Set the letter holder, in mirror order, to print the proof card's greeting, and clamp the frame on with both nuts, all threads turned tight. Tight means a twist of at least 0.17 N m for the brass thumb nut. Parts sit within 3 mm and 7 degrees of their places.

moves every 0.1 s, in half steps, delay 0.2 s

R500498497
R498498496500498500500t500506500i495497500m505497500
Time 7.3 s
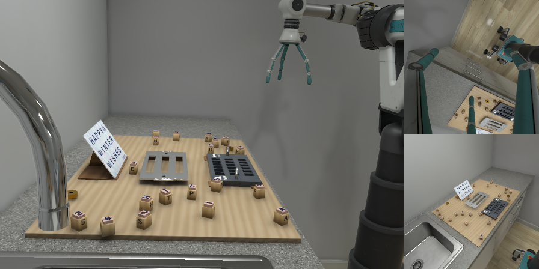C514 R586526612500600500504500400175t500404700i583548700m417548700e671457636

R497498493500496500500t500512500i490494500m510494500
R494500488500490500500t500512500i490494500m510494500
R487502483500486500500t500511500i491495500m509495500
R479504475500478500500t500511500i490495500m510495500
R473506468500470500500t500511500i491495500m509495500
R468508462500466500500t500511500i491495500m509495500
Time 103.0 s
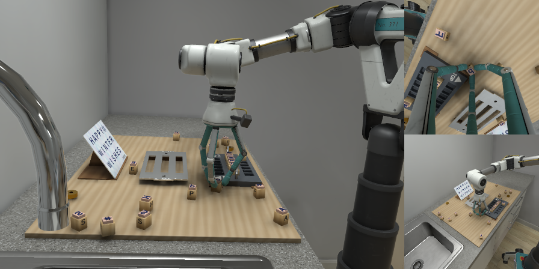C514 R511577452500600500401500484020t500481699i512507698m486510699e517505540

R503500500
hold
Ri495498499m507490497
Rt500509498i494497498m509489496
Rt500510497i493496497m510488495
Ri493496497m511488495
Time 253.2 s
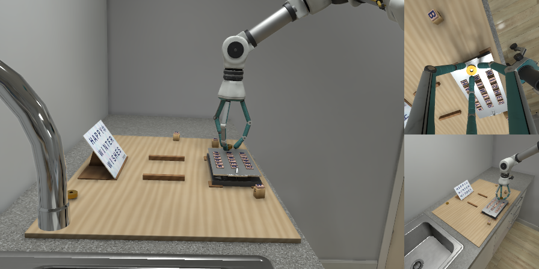C514 R522570513500600500569500427034t500477699i520512699m480512699e597446515

R502498497500364500500
R502498497502364501500e504526508
R502498497502362501500
R500496497500362500500
R501496498500364500500
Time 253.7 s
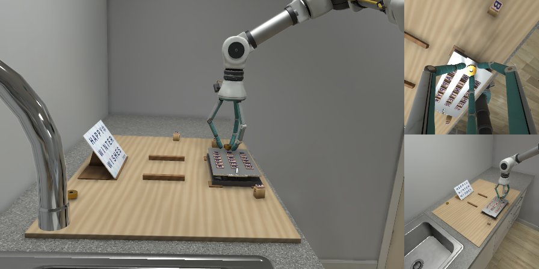C514 R522570513500600500599500516034t500477699i520512699m480512699e599450517

R501498498500364500500e504528508
R501498498500364500500
R502498497500364500500
R504498498500364500500
R502496497500364500500
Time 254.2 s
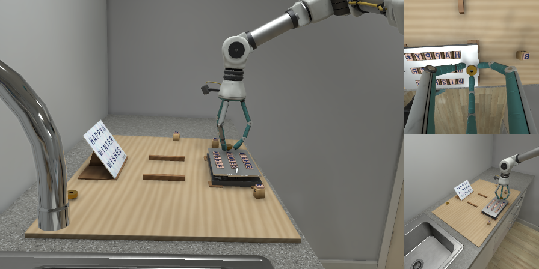C514 R522570513500600500542500591034t500477699i520512699m480512699e601454519

R501496498502362501500e504522505
R501496498502362501500
R501498498500366500500t500502500i499499500m501499500
R501498498500382500500t500504500i494496500m503498500
R501498498500402500500t500504500i492495500
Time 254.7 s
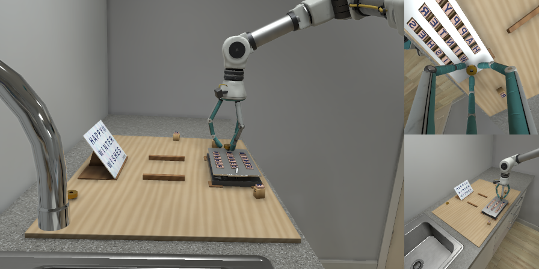C514 R522570513500600500440500580034t500477699i520512699m480512699e603457520

R502498497500436500500t500504500i497498500m503498500
R502500497t500504500i502501500m503498500
Rt500499500m503498500
R501500498500502500500t500501500i499499500m501499500
R501498498500526500500t500507498i491494498m508495498e494510501
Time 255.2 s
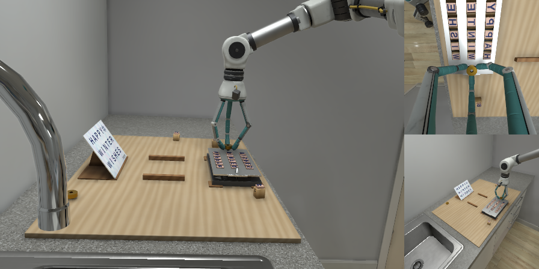C514 R522570513500600500411500546026t500481700i517510699m484510699e603458520

R501498498500556500500t500512496i485491495m513492495
R501498498500590500500t500509497i489494496m511494496
R501498498500616500500t500510497i487494496m512493496
R501498498500632500500m511492496e490494497
R501496498500640500500
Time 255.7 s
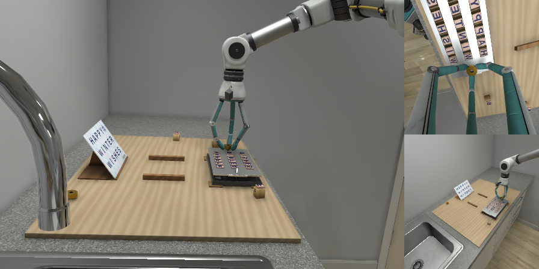C514 R522571513500600500432500573022t500483699i516508699m485509699e603458520

R501498498500642500500t500511497i485493495m513491495
R501498498500642500500t500513496i483492494m515490494e490494497
R501498498500642500500t500515495i481491493m517489493
R502498497500642500500i481492493
R504498498500642500500t500514495
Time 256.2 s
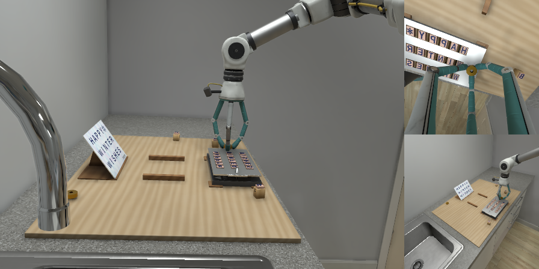C514 R522571513500600500533500594021t500483699i515508699m485509699e601454519

R504496498500640500500e488494496
R504496498500640500500
R504496498500642500500
R504498498500642500500
R502498497500642500500
